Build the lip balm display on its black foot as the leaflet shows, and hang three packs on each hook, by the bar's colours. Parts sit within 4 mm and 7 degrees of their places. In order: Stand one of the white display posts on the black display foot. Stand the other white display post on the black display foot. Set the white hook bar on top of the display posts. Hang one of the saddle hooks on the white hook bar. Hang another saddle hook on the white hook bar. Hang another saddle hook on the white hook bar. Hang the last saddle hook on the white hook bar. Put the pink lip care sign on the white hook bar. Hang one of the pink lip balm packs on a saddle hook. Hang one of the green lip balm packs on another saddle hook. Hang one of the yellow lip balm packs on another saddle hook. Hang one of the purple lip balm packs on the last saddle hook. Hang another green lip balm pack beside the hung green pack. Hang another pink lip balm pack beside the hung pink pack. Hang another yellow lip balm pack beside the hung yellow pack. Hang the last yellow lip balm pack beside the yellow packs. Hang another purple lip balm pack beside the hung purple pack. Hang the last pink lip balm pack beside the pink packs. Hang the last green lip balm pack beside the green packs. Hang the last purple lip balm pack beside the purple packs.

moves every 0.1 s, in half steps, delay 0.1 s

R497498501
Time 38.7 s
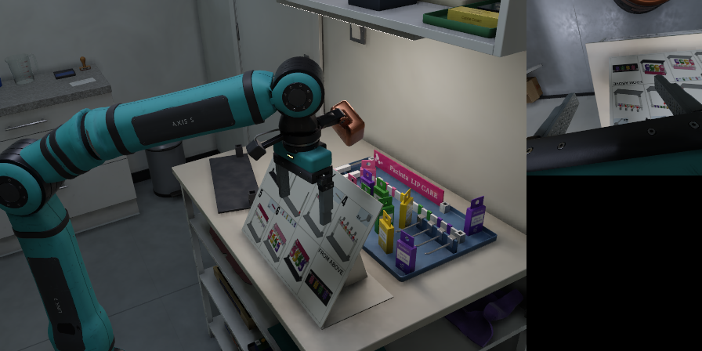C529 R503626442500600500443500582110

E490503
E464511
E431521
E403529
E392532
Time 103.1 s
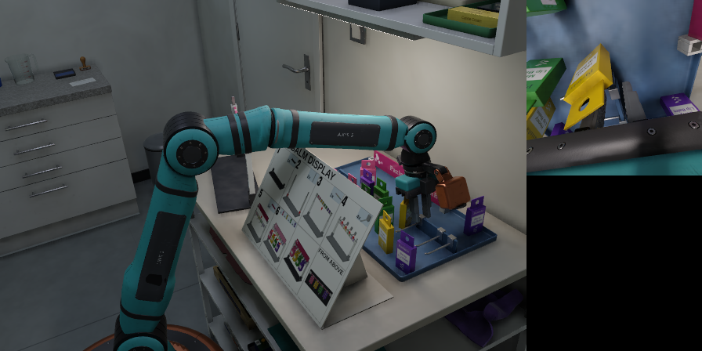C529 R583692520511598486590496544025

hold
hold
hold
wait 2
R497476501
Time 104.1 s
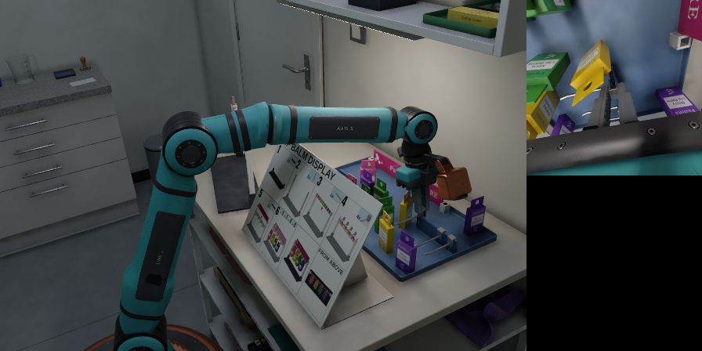C529 R583684520511598486590496544012

R494404504
R474422516
R451438532500502500500
R423450552
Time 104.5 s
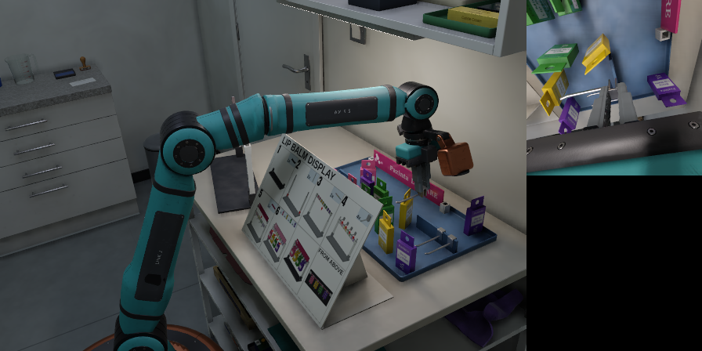C529 R582669522511598486590496544012

R404454564
R392460572500502500500
R386460576
R383462577499504502500
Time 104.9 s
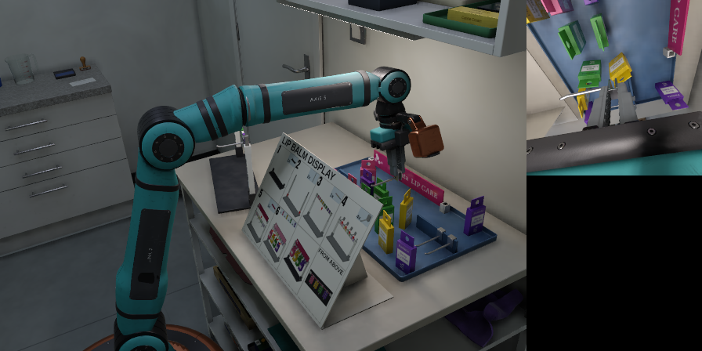C529 R566661532511598486590496543012

R381462579
R381464579
R380464579502502501500
R380464579
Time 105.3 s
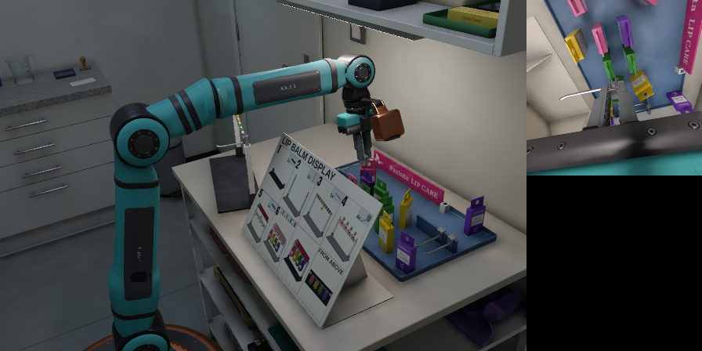C529 R547656545511598485591496541012

R380464580502504501500
R381464580
R381464581502504501500
R381466579501504503500
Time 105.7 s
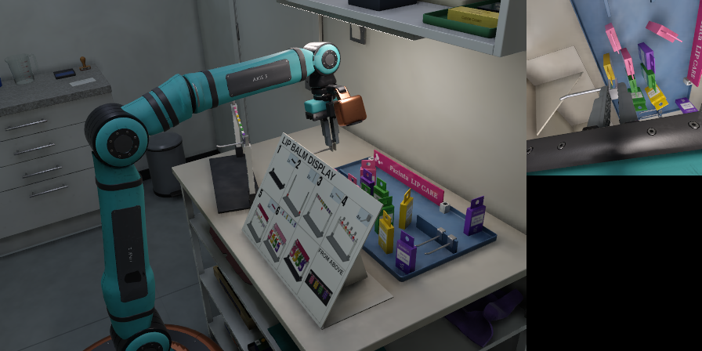C529 R527650559511598485592496540012

R379466579501506503500
R379468577501508503500
R376470576501510503500
R374474575500512504500
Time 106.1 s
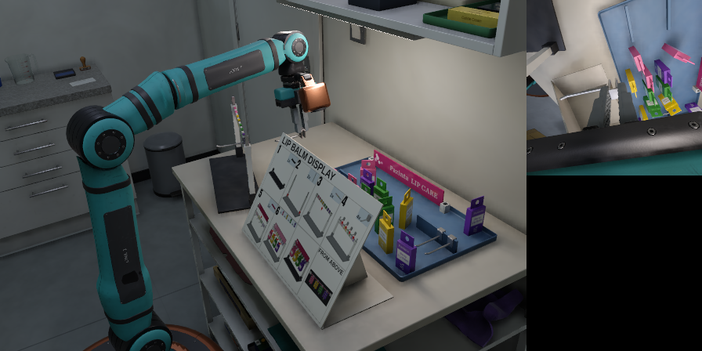C529 R507645572510598485593496536012

R372478573500516506500
R371484570500520506500
R370488568497522508500
R373492568498522506500
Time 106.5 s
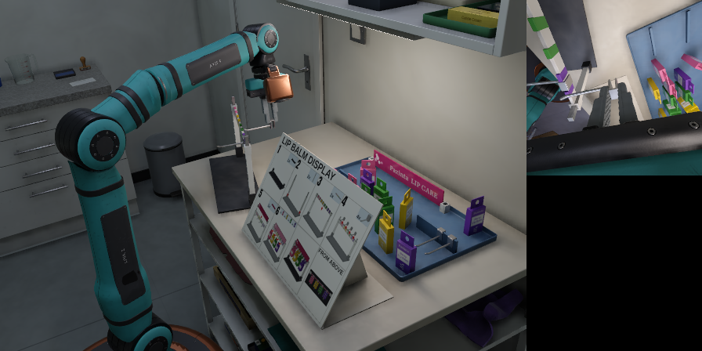C529 R486642584506598484596498527012

R381496568499518504500
R407506555502512500500
R437514538
R468514519
